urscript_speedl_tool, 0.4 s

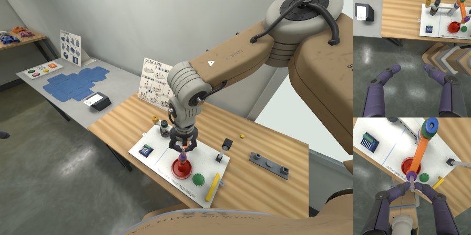R 27 464 239, 3 100 0, 100 -3 5, 5, tips 0 -11 145, 0 11 146. L -422 241 177, 14 95 27, 89 0 -45, 50, tips 0 34 146, 0 -33 147. Base. Head -13 49. Camera 1499, 0 75 66, 100 0 0

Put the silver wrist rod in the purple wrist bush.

speedl(in_tool([-0.002, 0.000, 0.045, 0.00, 0.00, 0.00]), a=5) # right
rq_move(255) # right
set_thumb([0.000, 0.000, 0.000]) # right
set_index([0.000, 0.000, 0.000]) # right
speedl(in_tool([0.000, 0.000, 0.000, 0.00, 0.00, 0.00]), a=5) # left
rq_move(154) # left
set_thumb([0.000, 0.000, 0.000]) # left
set_index([0.000, 0.000, 0.000]) # left
set_base([0.000, 0.000, 0.000])
set_head([0.00, 0.00])
